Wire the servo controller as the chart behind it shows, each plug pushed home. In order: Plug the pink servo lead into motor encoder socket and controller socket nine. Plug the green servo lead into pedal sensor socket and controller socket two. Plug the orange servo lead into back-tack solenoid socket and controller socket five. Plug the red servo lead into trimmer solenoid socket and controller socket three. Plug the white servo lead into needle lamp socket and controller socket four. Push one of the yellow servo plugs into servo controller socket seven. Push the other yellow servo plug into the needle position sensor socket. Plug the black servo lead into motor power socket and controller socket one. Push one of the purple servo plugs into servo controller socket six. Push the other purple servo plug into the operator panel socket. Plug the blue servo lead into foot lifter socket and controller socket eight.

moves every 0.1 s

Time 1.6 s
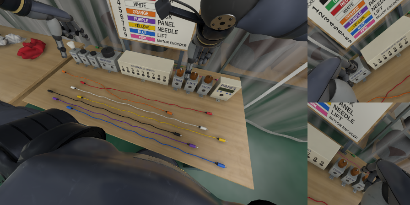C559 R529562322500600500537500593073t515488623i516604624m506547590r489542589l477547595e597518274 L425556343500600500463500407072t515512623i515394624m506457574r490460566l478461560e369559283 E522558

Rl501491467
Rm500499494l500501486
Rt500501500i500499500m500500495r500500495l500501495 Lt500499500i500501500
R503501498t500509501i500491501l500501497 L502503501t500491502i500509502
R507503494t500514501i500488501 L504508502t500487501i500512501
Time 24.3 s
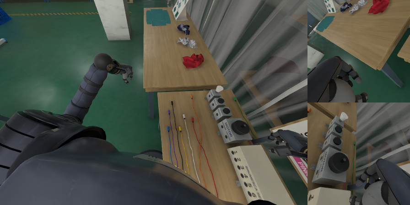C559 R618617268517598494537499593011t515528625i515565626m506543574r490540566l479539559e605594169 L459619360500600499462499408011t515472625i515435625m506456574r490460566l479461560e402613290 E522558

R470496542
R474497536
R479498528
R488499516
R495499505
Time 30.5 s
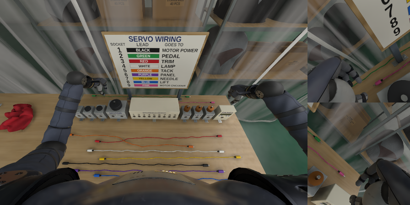C555 R612624339518598500501500600011t515528625i515565626m506543574r490540566l479539559e627588239 L417629360500600498496498400011t515472625i515435625m506456574r490460566l479461560e395613268 E500554

R523512540501501500500 L501515531
R514514544 L500520527
R506516546 L500526522
R501522543 L499530515
R499529538 L500533509
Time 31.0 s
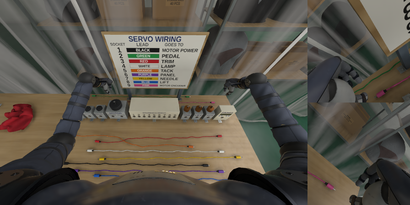C555 R620633362518598500502500600011t515528625i515565626m506543574r490540566l479539559e618596259 L417641374500600498496498400011t515472625i515435625m506456574r490460566l479461560e401613274 E500554

R498537527 L500533504
R498543516 L500532501
R499545507 L500529499
R499543501 L500525499
R498536499 L500520500
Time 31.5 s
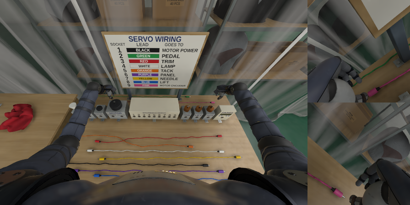C555 R620657370518598500502500600011t515528625i515565626m506543574r490540566l479539559e609604267 L417659375500600499496499400011t515472624i515435625m506456574r490460566l479461560e405617273 E500554

R498527499 L500516500
R499514500 L500509500
hold
hold
hold
R500500500
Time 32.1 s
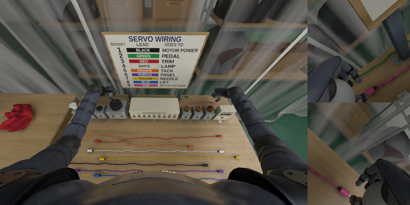C555 R620662370518598501502499600011t515528625i515565626m506543574r490540566l479539559e607606267 L417662375500600499496499400011t515472625i515435625m506456574r490460566l479461560e406617272 E500554

R500502500 L499502499
R500509500 L499509499
R500517500 L499518499500499500500
R500522500 L500522499
R501522501500500499500 L500522499
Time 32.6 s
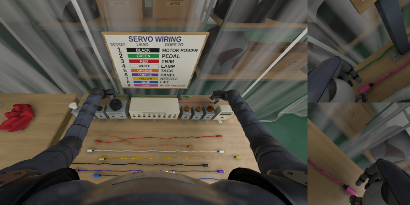C555 R620669370518598500502499600011t515528625i515565626m506543574r490540566l479539559e605607268 L417669375500600499497499400011t515472625i515435625m506456574r490460566l479461560e407618272 E500554

R501518500 L500518499
R499513500 L500513499
R500507499 L500507500
L500506499
Rt501499500 Lt500501500
